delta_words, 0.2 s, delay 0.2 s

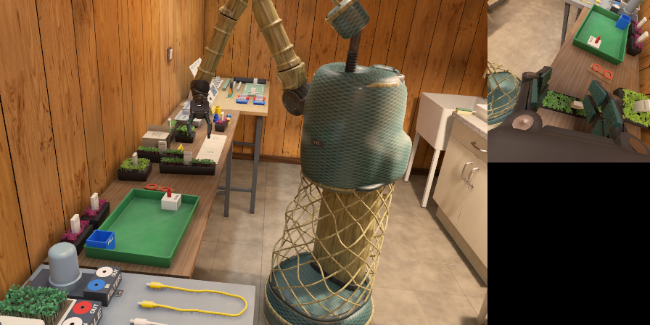R -155 569 1623, 7 70 -71, -100 3 -7, 68. Base. Camera 1575, 2 39 92, 100 -6 0

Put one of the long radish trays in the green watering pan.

R left 36 down 33 away 27 tipaway 2 cw 3 tipleft 2 B500500500
